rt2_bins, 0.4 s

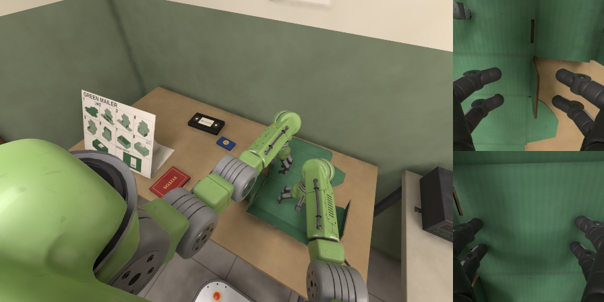R 544 -28 16, 1 0 -100, 1 100 0, 110, tips 19 -63 147, 18 63 146, -18 63 147, -18 -63 147. L 646 123 65, -1 0 -100, 1 100 0, 61, tips 18 38 140, 18 -39 139, -18 -39 139, -18 38 140. Base. Camera 97 39 783, 55 33 -77, 51 -86 0

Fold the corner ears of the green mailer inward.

0 128 128 128 128 128 128 63 128 128 128 128 127 129 128 128 128 128 128 128 128 128 128 128 128 128 148 128 126 133 128 134 131 128 134 131 128 122 131 128 128 128
